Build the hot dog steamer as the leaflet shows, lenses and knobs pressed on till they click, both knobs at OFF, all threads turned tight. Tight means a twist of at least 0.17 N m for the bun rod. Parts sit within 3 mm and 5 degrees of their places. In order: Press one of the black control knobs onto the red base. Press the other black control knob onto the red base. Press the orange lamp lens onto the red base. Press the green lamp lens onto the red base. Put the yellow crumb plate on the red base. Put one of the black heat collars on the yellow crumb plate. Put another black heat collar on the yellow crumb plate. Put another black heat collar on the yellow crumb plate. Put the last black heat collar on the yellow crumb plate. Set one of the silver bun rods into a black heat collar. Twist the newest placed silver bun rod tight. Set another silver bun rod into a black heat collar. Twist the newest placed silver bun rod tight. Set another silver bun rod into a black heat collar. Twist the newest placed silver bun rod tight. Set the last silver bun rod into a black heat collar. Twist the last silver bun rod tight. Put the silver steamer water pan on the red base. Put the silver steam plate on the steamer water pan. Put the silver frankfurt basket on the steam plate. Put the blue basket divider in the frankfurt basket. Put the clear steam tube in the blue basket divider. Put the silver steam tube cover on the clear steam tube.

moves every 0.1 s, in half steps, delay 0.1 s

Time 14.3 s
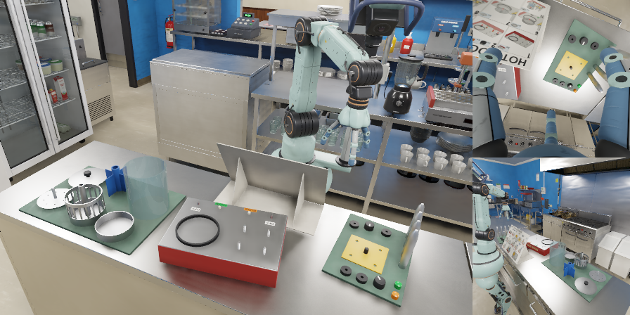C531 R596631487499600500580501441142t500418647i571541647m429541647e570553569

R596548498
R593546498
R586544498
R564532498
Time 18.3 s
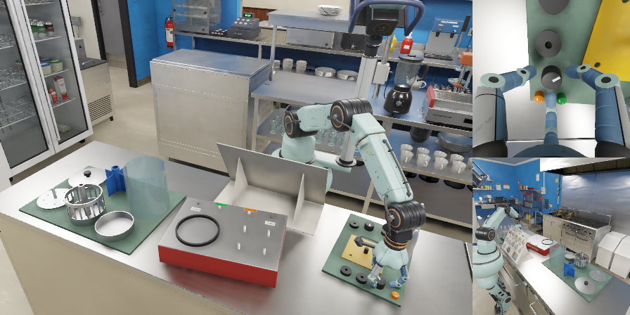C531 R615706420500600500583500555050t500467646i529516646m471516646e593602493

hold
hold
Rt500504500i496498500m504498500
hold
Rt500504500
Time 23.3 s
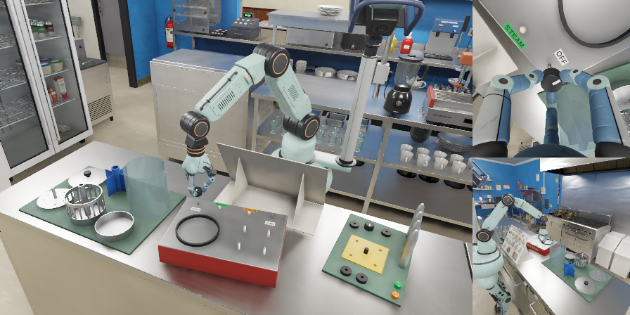C531 R470676489500600500402500479026t500480645i518511645m482511645e530572536

hold
R502514504i466479473m533478474
R504528505
R502538504499500497500
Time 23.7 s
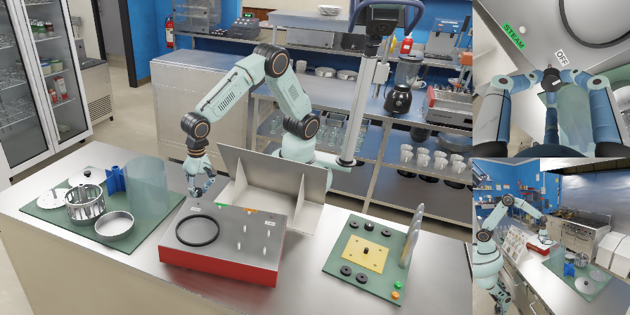C531 R470678490500600500402500479026t500479645i518511645m482511645e530572536

R502540504
R501530503
R501520503
R500516500
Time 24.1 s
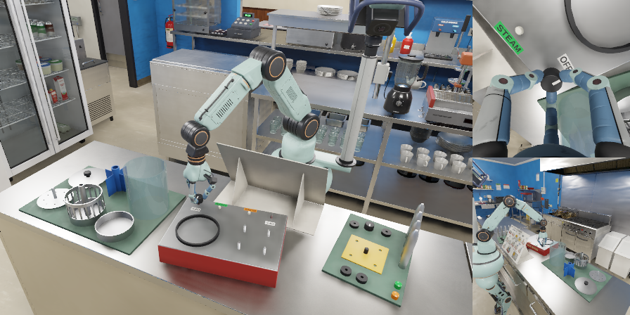C531 R470686490501600500402501479026t500479645i518511645m482511645e528574535

R500516500
R500510500
hold
hold
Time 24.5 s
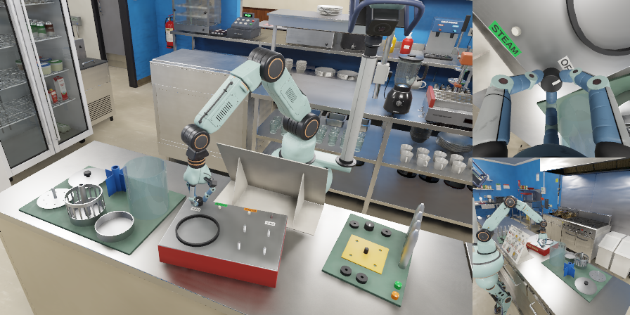C531 R470688490501600499402501479026t500479645i518511645m482511645e527575534

R500506500
R500512500
R500516500
R500522500
R500528500
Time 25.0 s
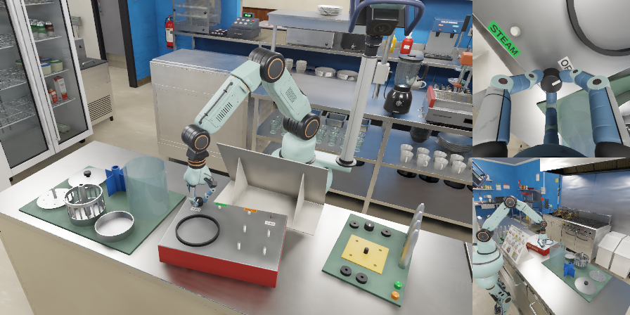C531 R470689490501600499402501479026t500479645i518511645m482511645e526576533

R500530500i466480474m534480474
R502530501
hold
Ri468480476m533481475
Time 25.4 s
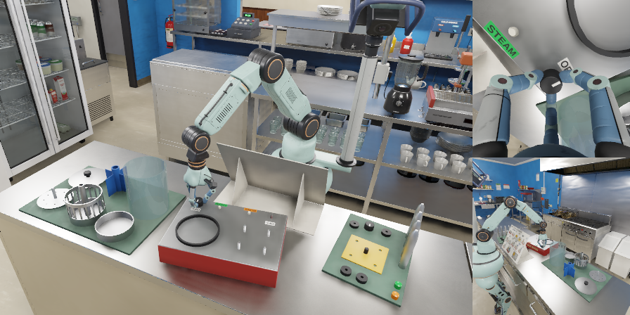C531 R470690490500600499402500479025t500479645i517511644m482510644e526576533

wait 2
R502514501
R502506501
R502500501
R502496501
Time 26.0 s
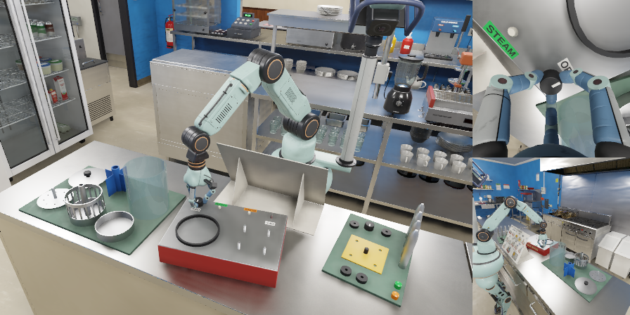C531 R470690490501600499402501479025t500479645i517511644m482510644e526576533

R502494501
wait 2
Rt500522489i474484484m527485483
Rt500508497i490494496m510494496
Rt500499500i501500500m499500500
R502496501t500497500i502501500m498501500
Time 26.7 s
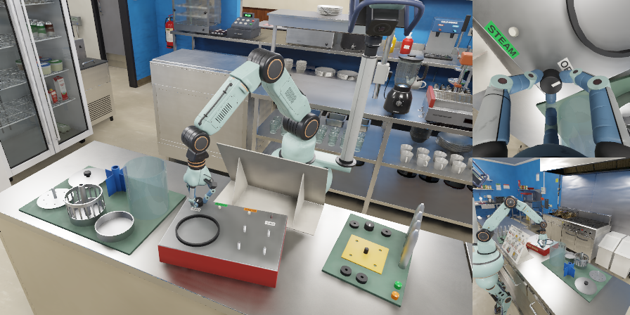C531 R470690490501600499402501479027t500478645i518512645m481511646e526576533

Rt500495499i503501499m497502499
Rt500491500i507503500m493504499
Rt500493501i509504501m492505500
Ri507503501m495503501
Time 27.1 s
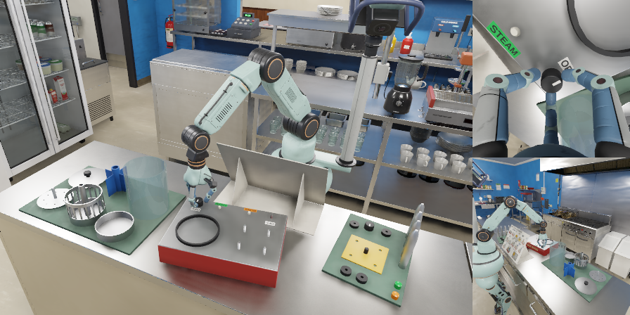C531 R470689490501600499402501479038t500472645i522514645m477513645e526576533

Rt500498501i503501501
hold
R500498500
R500486500
R503474499500498500500
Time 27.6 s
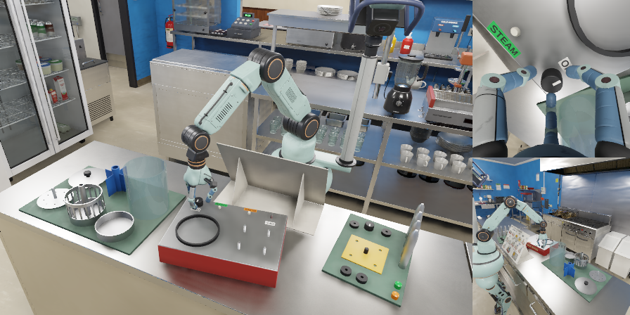C531 R470689490501600499402501479049t500467647i528517646m472516646e526576533

R518472498
R539476495
R570480487500498500500
R593484481500496500500
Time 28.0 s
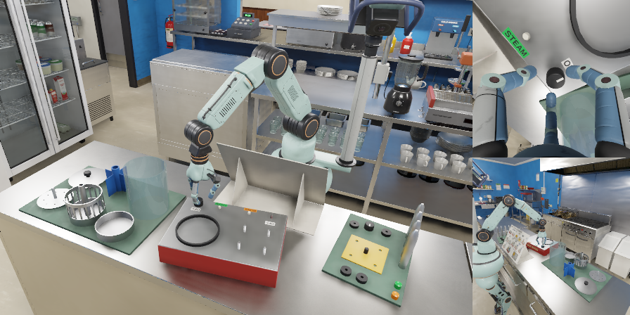C531 R474684490501600499403501478049t500467647i528517646m472516646e530572535

R605492477500494500500
R609500475501494498500
R607504474501494498500
R607506474498494499500
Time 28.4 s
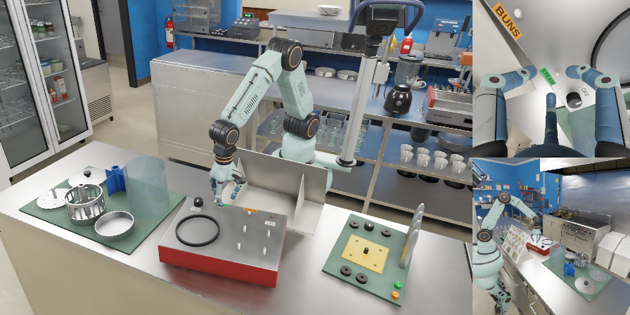C531 R496682485501600500403500474049t500467647i528517646m472516646e542566536

R609506475498494499500
R609506475501492498500
R609508475501492498500
R609508475501494498500
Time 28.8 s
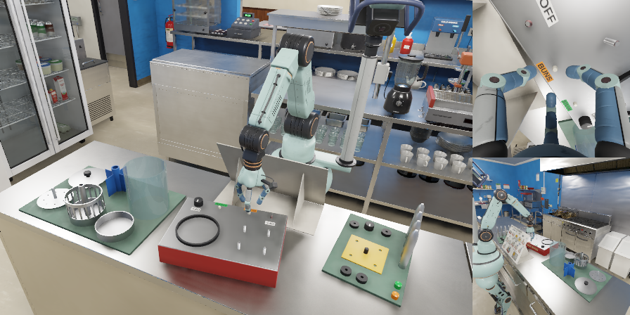C531 R520683480500600500405500469049t500467647i528517646m472516646e553563537

R610508474498492499500
R610508474498492499500
R608510477501492498500
R609510475501492498500
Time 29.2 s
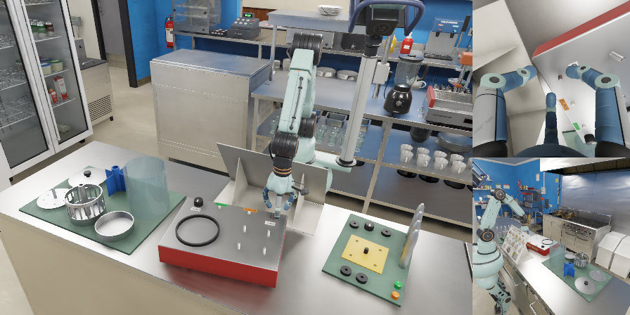C531 R543685474500600500407500464049t500467647i528517646m472516646e561562535

R609512475498494499500
R611512476498494499500
R609512482
R607514489501498498500
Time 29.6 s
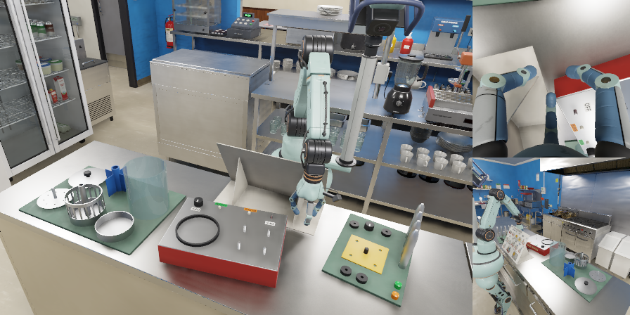C531 R567687469499600500409499459049t500467647i528517646m472516646e569563531

R612516496501502498500
R610518505499506497500
R609518519498514499500
R605518528500520500500
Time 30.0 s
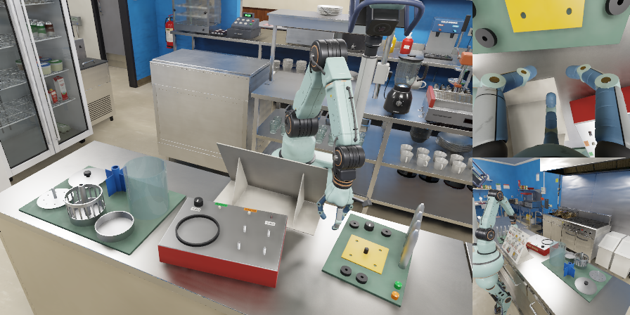C531 R591690469500600500408500460049t500467647i528517646m472516646e578565528

R603520537501524498500
R600520542499528497500
R598518545499528497500
R585516542501526498500
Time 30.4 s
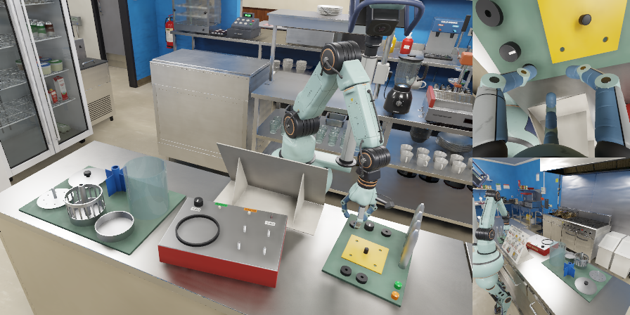C531 R614694476499600500403499477049t500467647i528517646m472516646e588566527

R566514531501522498500
R544510521500516500500
R519504511
R505502503
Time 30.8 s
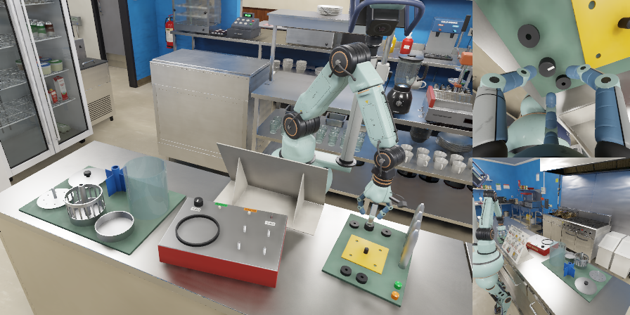C531 R629697483499600500400499493049t500467647i528517646m472516646e596568528

R500500500499500497500
hold
hold
R500510500
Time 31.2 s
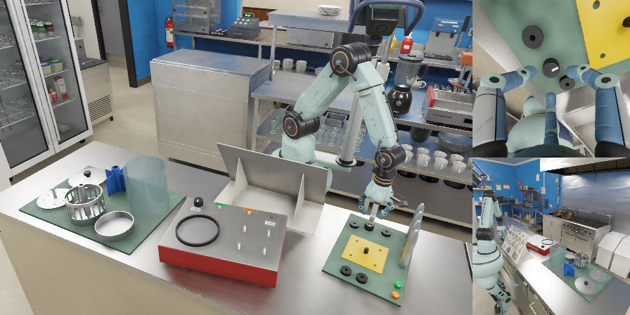C531 R629698484500600500400500494049t500467647i528517646m472516646e596567528

R501522498
R501534498
R501538498
R500532500
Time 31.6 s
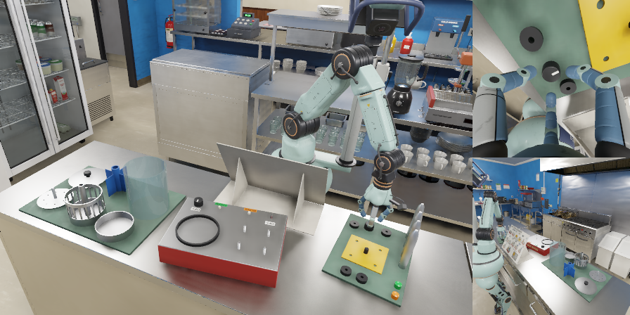C531 R630702484500600500400500494049t500467647i528517646m472516646e598569526

R500524500
R500514500
hold
hold
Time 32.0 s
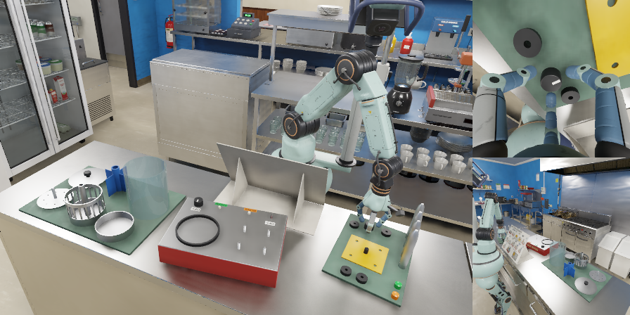C531 R630707484500600500400500493049t500467647i528517646m472516646e600572522

hold
Rt500505500i496498500m504498500
hold
Rt500505500i496498500m504498500
Rt500505500i496498500m504498500
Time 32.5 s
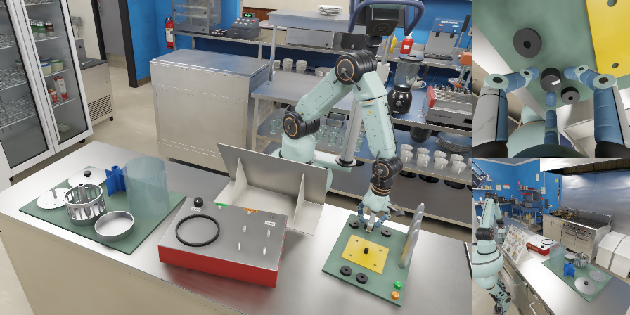C531 R630707484500600500400500494042t500472647i525515646m475514646e599572522

Rt500505500i496498500m504498500
Rt500505500i496498500m504498500
Rt500505500i496497500m504498500
Rt500505500m504498500
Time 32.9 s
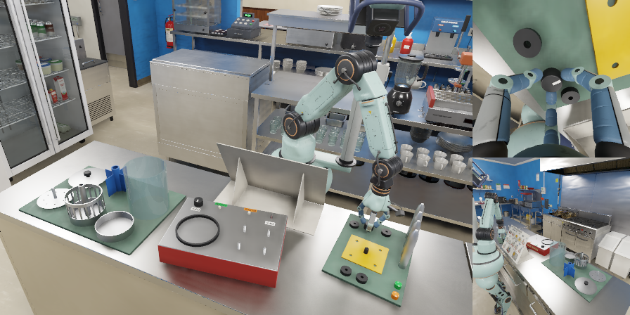C531 R630707484500600500400500494032t500477647i521513646m479512646e600572522

Rt500505498i494496498m506496498
Rt500517491i479488488m521487488
Rt500527484i467481476m532480476
Rt500529481i465479472m536479471
R500492500t500528482i466480473m535479472
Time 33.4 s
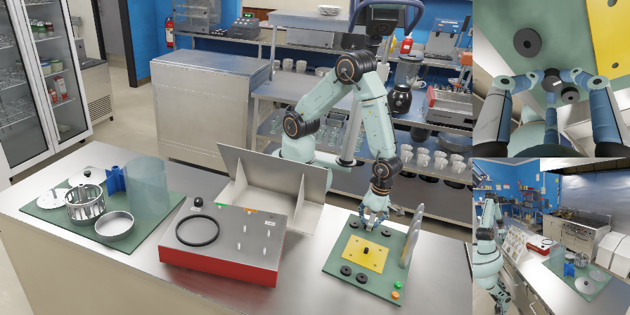C531 R630707484500600500400500494027t500480646i519511646m481511646e600572522

R500480500t500528483i466480474
R491472496500498500500
R475470490500494500500t500527484
R451470479502488501500
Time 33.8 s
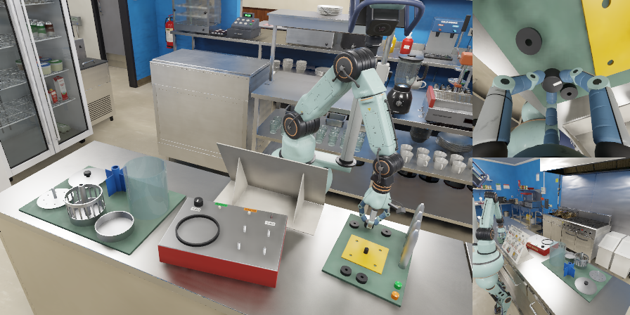C531 R629704483500600500400500493026t500481645i518512645m481512646e598570524

R428470468502484501500
R414470463500482500500
R408470461500480500500
R405470462500480500500
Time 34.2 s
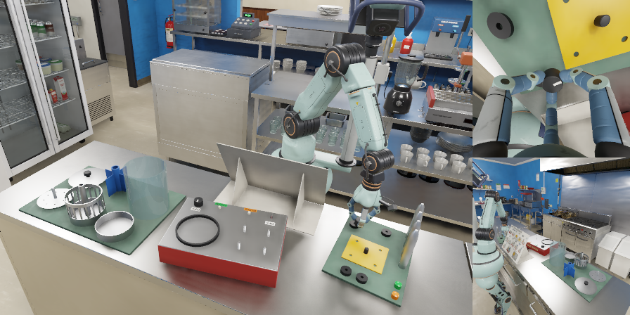C531 R615697477500600500402500482026t500481645i518512645m481512646e589567526

R402472462499480502500
R401472468499484502500
R401474478499488502500
R397474490
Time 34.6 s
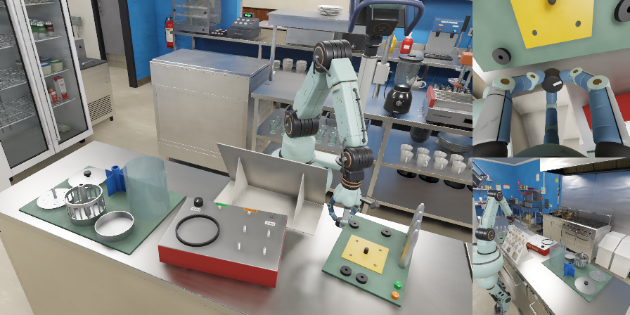C531 R594691469501600500405501469026t500481645i518512645m481512646e579565527

R396472499
R395474508502502501500
R394474513502504501500
R398476515501506503500
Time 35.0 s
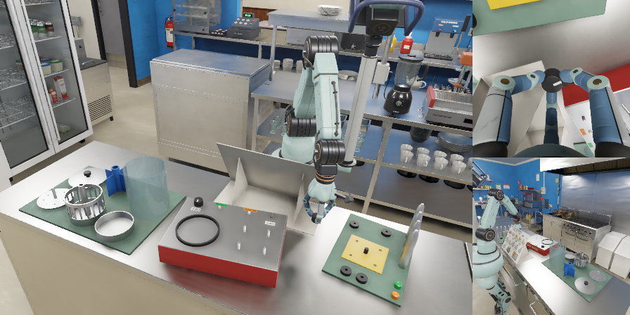C531 R571685468501600500406501466026t500481645i518512645m481512646e570562532

R399474516501506503500
R401476517499506502500
R405476515499506502500
R422480512
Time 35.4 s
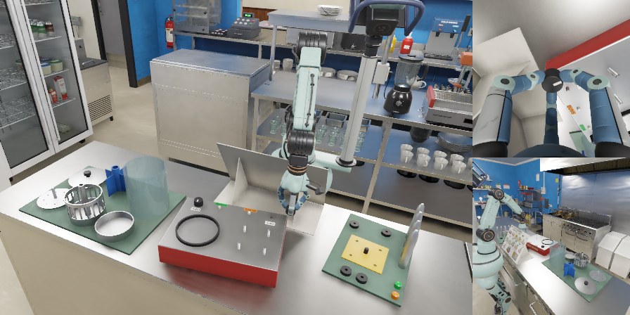C531 R549680472501600500404501470026t500481645i518512645m481512646e563561537

R446486509502502501500
R468492505502502501500
hold
hold
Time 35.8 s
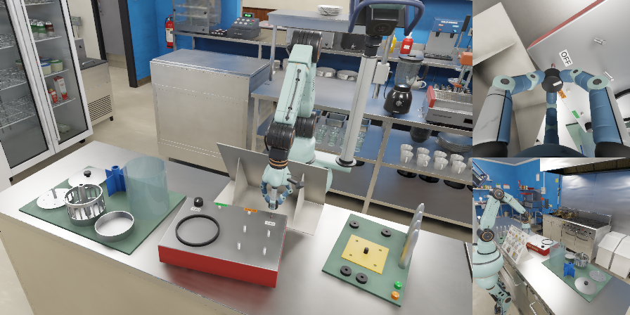C531 R536676474501600500404501473026t500481645i518512645m481512646e560560539

Ri465481473m536479471
hold
R500508500
R501522498500498500500
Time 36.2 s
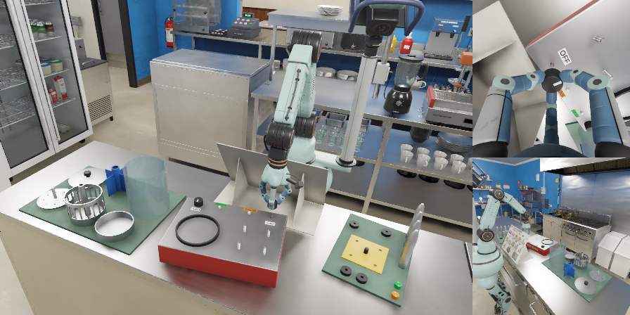C531 R536676474500600500404500473026t500481645i518512645m481512646e560560539

R501534498500496500500
R501538498500496500500
R501534498
R503526499500498500500
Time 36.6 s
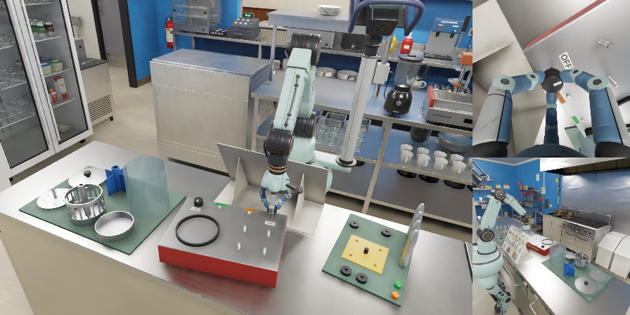C531 R536682474500600500404500471026t500481645i518512645m481512646e558562535

R500518500
R499516502
R500512500
hold
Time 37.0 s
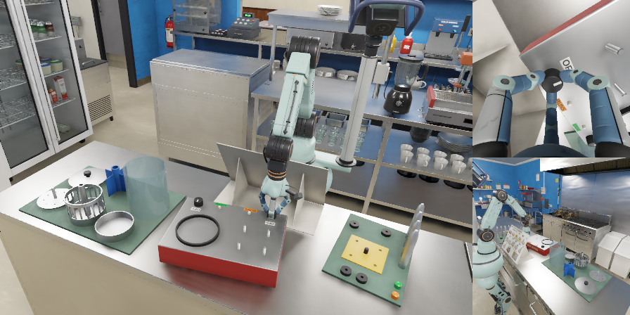C531 R536687474500600500405500470026t500481645i518512645m481512646e557564532

hold
hold
R500506500t500526485i466480474
R500512500
R500516500
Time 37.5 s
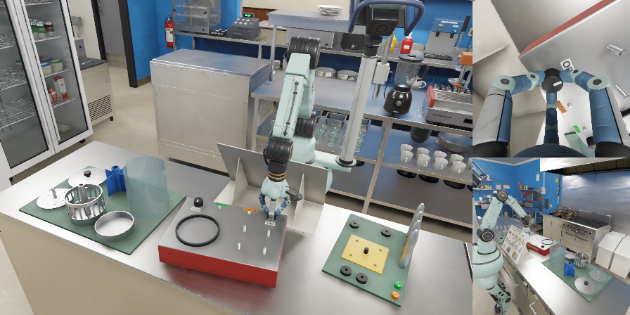C531 R536688474500600500405500470026t500481645i518512645m481512646e557564531

R500522500500500500500
R500528500t500528483i466479474m535479474
R500532500
hold
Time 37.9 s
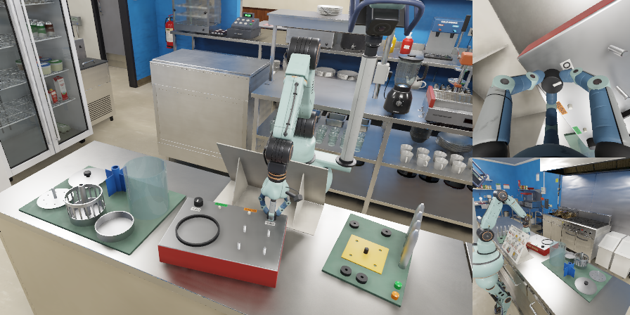C531 R536689473500600499405500470026t500481645i518511645m481512645e557564531

hold
hold
hold
R499514502i467481476
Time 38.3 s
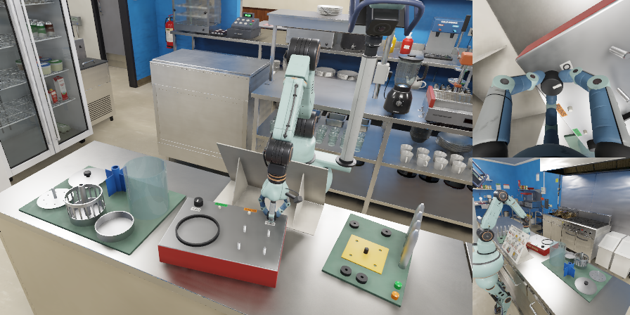C531 R536690473500600499405499470025t500481645i518510644m481511645e557565530

R499506502
R501500503
R501496503
R501496503
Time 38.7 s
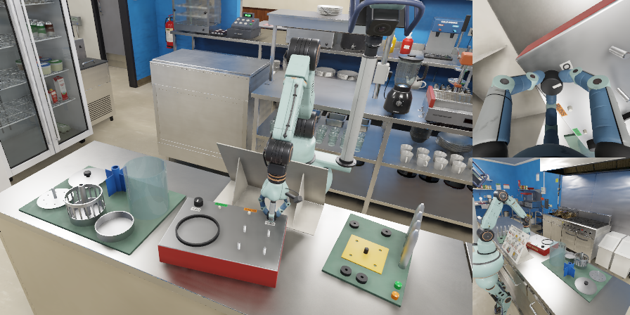C531 R536690473500600500405500470025t500481645i518510644m481511645e557565531

hold
R501496503
hold
Rt500522488i474485483m528484482
Rt500508497i490494496m510494496
R501494503t500499500i501500500m499500500
Rt500497500i502501500m498501500
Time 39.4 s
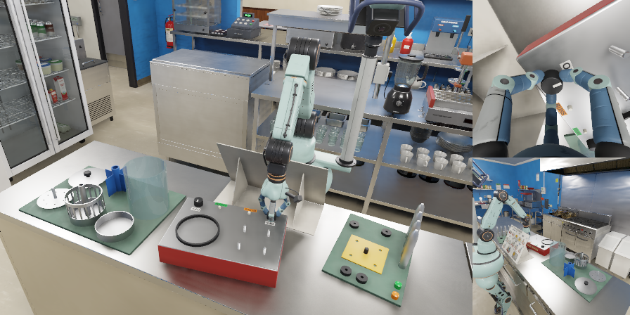C531 R536690473500600500405500470028t500480646i519511645m480512646e557564531

Rt500496499i503502499m496502499
Rt500492500i506503501m494503500
Ri507504501
Rt500495501i504502502m497502501
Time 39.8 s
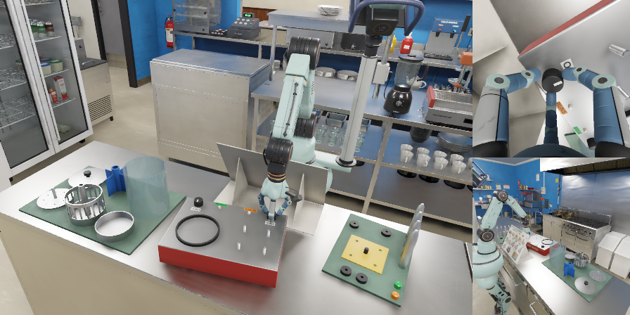C531 R536689474500600500405500470040t500473646i525514645m475514646e557564531

Ri501501501
hold
R500498500
R500488500
R502476497
R513472492
